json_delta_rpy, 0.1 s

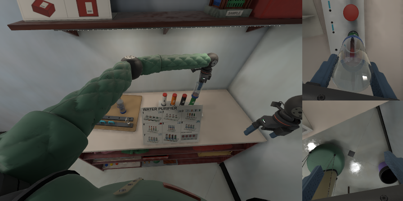R 437 -500 316, 0 0 -100, 0 -100 0, 110. L 823 -291 284, 0 0 -100, 97 -26 0, 56. Base. Head 7 47. Camera 141 0 819, 67 9 -74, 12 -99 -1

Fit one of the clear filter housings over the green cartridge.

{"left": {"position": {"x": 0.0, "y": 0.2, "z": -14.5}, "grip": 0.38}}
